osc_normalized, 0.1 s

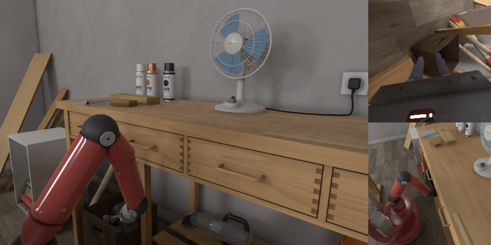R 375 -164 382, 54 46 -71, 51 49 71, 31. Camera -578 -360 1004, 98 -8 -19, -8 -100 1

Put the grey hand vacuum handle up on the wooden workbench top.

[-0.038, -0.163, -0.012, 0.033, -0.067, -0.096, 0.43]
